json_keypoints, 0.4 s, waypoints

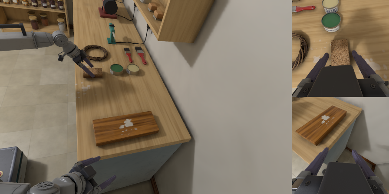R 820 -269 66, 63 36 -69, 50 -87 0, 80. L 821 312 36, 58 0 -81, -1 -100 0, 80. Camera 774 -450 676, 36 59 -72, 93 -29 23
{"right": {"points": [744.5, -312.7, 148.4, 795.0, -225.8, 66.0, 844.9, -312.5, 65.9]}, "left": {"points": [751.2, 312.4, 133.5, 820.6, 262.2, 35.8, 821.3, 361.8, 35.9]}}

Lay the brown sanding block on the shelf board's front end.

{"right": {"points": [744.5, -312.6, 148.6, 795.0, -225.7, 66.2, 844.9, -312.3, 66.1]}, "left": {"points": [764.0, 312.2, 127.0, 824.0, 262.1, 23.2, 824.7, 361.7, 23.4]}}
